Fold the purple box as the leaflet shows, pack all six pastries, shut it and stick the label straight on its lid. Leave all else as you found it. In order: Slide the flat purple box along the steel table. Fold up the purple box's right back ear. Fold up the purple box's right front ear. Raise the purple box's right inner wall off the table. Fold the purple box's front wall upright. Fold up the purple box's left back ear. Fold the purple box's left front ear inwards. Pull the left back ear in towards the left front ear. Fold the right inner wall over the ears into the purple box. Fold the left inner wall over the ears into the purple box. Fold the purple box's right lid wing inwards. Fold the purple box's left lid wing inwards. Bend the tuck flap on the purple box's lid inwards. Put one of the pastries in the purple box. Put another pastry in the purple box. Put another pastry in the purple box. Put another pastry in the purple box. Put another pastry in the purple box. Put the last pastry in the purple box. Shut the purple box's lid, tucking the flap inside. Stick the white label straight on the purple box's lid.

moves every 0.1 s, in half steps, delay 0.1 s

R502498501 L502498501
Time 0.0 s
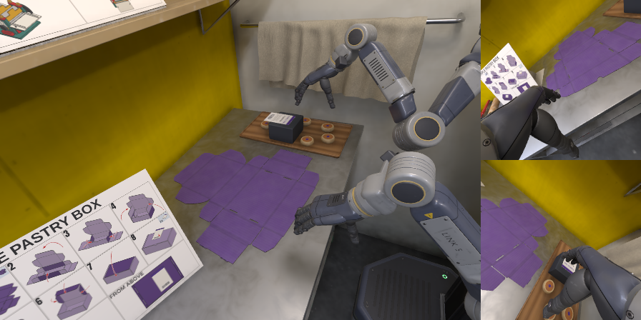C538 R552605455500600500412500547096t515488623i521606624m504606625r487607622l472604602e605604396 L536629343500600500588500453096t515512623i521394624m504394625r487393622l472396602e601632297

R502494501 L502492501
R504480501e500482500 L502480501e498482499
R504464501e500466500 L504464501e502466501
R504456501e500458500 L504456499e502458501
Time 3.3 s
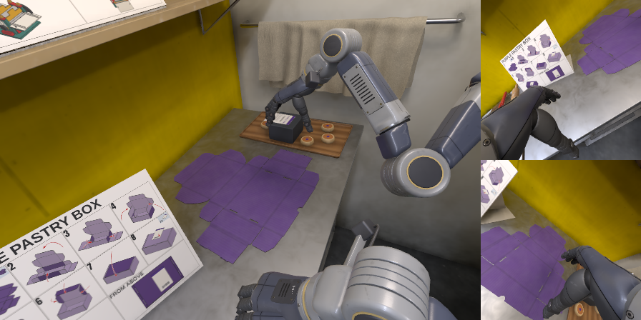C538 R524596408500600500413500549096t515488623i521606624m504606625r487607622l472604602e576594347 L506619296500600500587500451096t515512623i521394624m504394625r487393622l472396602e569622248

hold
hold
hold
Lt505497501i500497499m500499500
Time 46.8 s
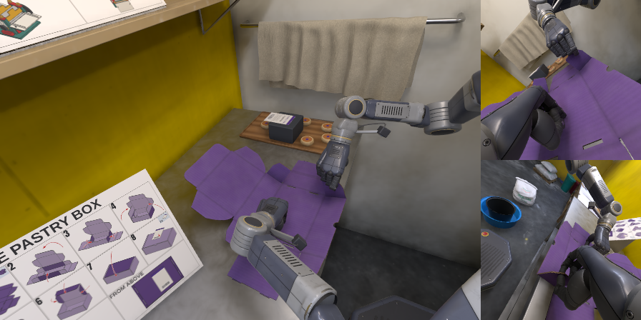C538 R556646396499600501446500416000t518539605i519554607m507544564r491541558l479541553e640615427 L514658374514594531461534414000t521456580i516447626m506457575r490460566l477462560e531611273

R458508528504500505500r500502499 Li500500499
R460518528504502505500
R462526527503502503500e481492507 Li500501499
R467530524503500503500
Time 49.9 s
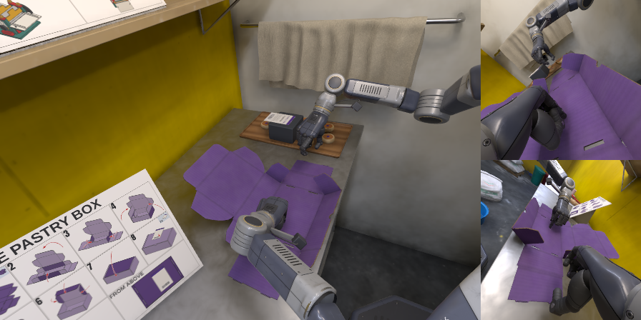C538 R547643436491599491428487432030t515515607i516578608m506544574r490540566l478539558e637608434 L514657375514594531461534414000t521456580i517449625m506457575r490460566l477462560e531611273

R512550507503466497500l501500501
R510544506504470499500
R507524502502484499500
R502506499
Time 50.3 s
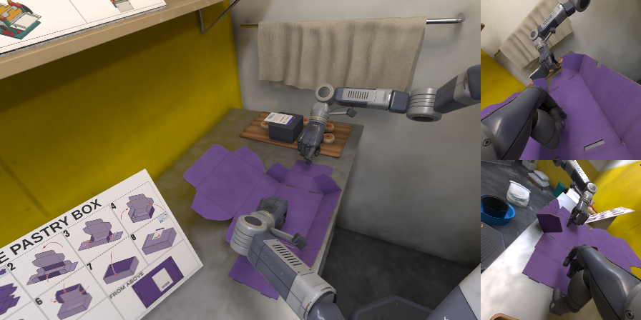C538 R549654438494599490445489417030t516515607i516578608m506544574r490540566l479539559e632607435 L514657375514594531461534414000t521456580i517449625m506457575r490460566l477462560e531611273

hold
hold
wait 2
R499500496
hold
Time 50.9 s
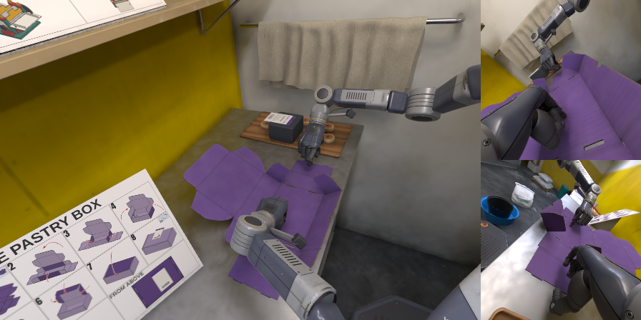C538 R550655439495599491448489415030t516515607i516578608m506544574r490540566l479539559e631607435 L514657375514594531461534414000t521456580i517449625m506457575r490460566l477462560e531611273

hold
R499502498
R499516496 Li501506497
R501530496
R499528496
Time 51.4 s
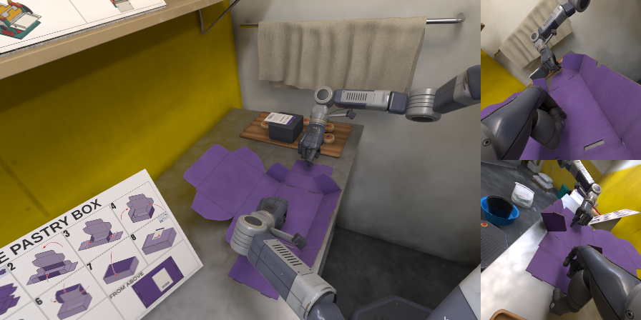C538 R550657438495599491448489415030t516515607i516578608m506544574r490540566l479539559e631607435 L514657375514594531461534414000t521456580i517449625m506457575r490460566l477462560e531611273

R497518497
R495508491
R494504487
R491504484e499498502
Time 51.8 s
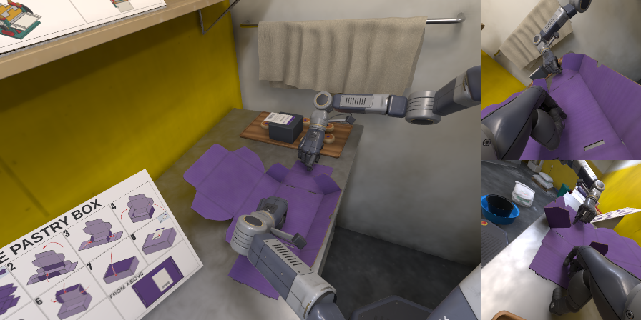C538 R550661437495599491448489415030t515515607i516578608m506544574r490540566l479539559e631609434 L514657375514594531461534414000t521456580i517449625m506457575r490460566l477462560e531611273

R491500484t501500500
R495490489
R496476493500500500500
R495466489505500496500
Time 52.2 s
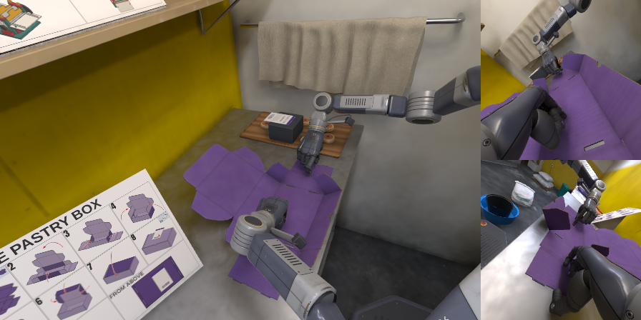C538 R549660435495599491448490415031t516514608i516578608m506544574r490540566l479539559e631608434 L514657375514594531461534414000t521456580i517450625m506457575r490460566l477462560e531611273

R494466485511498493500t500502499 Li501505498
R490468480514498490500
R487470477518500489500 Li501504498
R486472471518500489500t500503498
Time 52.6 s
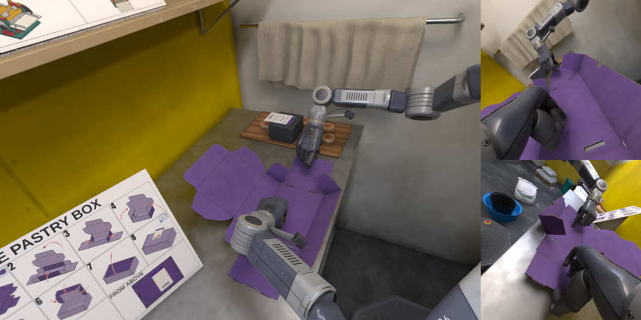C538 R548654434498600497448496414032t516514608i516578608m506544574r490540566l479539559e630606436 L514657375514594531461534414000t521456580i517450625m506457575r490460566l477462560e531611273

R486478473516500491500
R499488498502500499500t500504498
R516500529488500508500
R524520541480500512500t500499500 Li501504498
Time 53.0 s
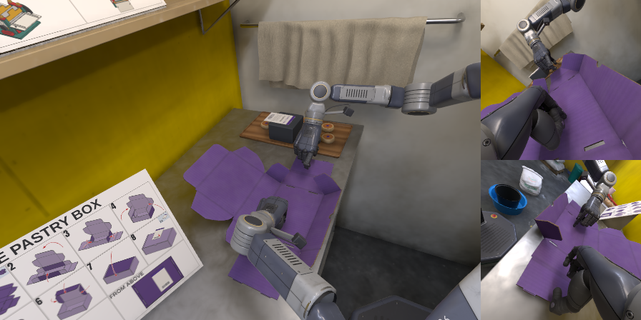C538 R547649431504600507449509415029t516517607i516578608m506544574r490540566l479539559e629603438 L514657375514594531461534414000t521456580i517449625m506457575r490460566l477462560e531611273

R520536534478500512500 Li501505498
R512544522480500512500t500498501e504512491 Li501505498
R505542511484500509500
R501526504491500505500
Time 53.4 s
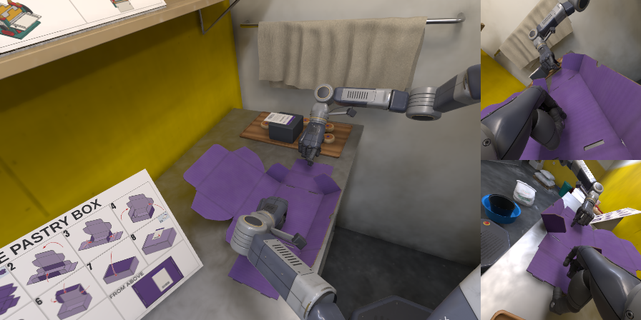C538 R551655438495600492449491415029t516516607i516578608m506544574r490540566l479539559e632606435 L514657375514594531461534414000t521456580i517449625m506457575r490460566l477462560e531611273

R500508500 Li501505498
hold
hold
Li501505498
R497502497 Li501505498
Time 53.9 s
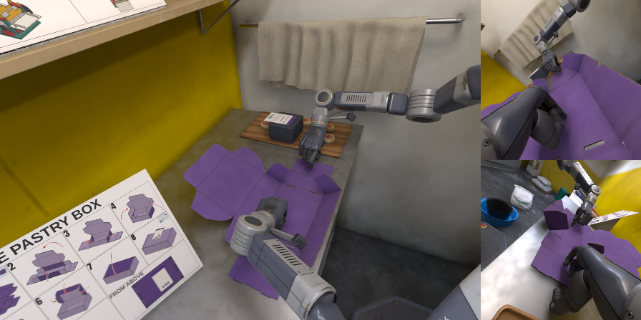C538 R551659439493599488449486415030t516516607i516578608m506544574r490540566l479539559e631607435 L514657375514594531461534414000t521456580i517449625m506457575r490460566l477462560e531611273

R492508488502500499500 Li501505498
R487512477504500499500 Li501505498
R486504473505500496500
R487494475507500496500
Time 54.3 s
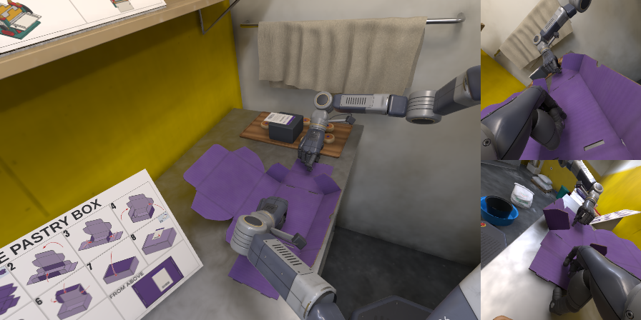C538 R549660436494599490449488415030t516516607i516578608m506544574r490540566l479539559e631608434 L514657375514594531461534414000t521456580i517449625m506457575r490460566l477462560e531611273

R488480480509500493500
R488470478509500493500
R487466475507498496500t500503499
R486464473507498496500 Li500503499
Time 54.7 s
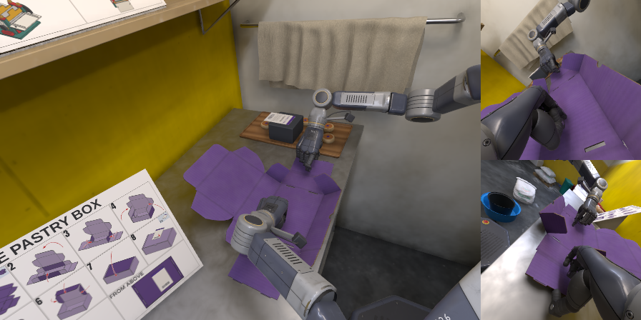C538 R548656434498600496448495415033t516513608i516578608m506544574r490540566l479539559e631607435 L514657376514594531461534414000t521456580i517451625m506457575r490460566l477462560e531611273

R485462469505500496500t499504498e493484512
R482460465503500497500t499504498 Li500503499
R479454462t499504498
R476450459498500501500 Li501504498
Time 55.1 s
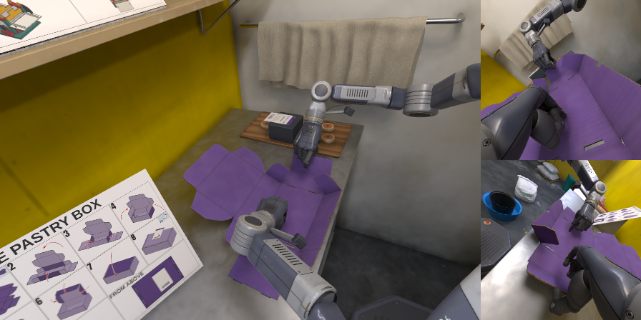C538 R545646428500600500448500414030t516516607i516578608m506544574r490540566l479539559e629604437 L514657375514594531461534414000t521456580i517449625m506457575r490460566l477462560e531611273

R475452453494500502500
R472458450493500504500 Li501505498
R471464448491500505500 Li501505498
R469468446489500505500t500499500e479498499
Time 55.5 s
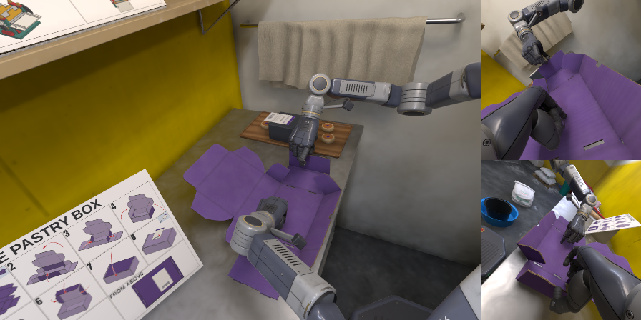C538 R539636417498600496448496415028t515518606i516578608m506544574r490540566l479539559e625603438 L514657375514594531461534414000t521456580i517449625m506457575r490460566l477462560e531611273

R468476442489500507500e478500496
R467486441491500507500e476506490
R467498441493500504500t500499500e475510486 Li501505498
R467506441493500504500t500499500e475512484
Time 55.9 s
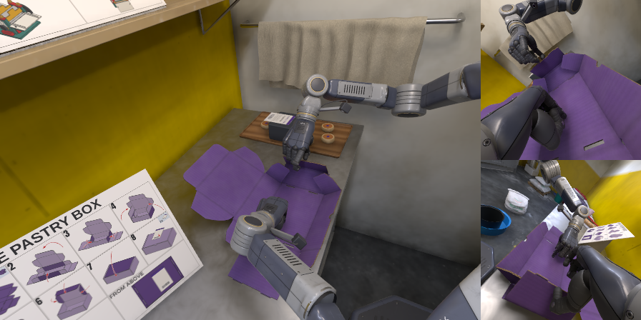C538 R532631405494599489449488415029t515517607i516578608m506544574r490540566l479539559e620603436 L514657375514594531461534414000t521456580i517449625m506457575r490460566l477462560e531611273

R468512444493500504500t501498500e477512484
R473514454 Li501505498
R484510471499500502500 Li501505498
Li501505498
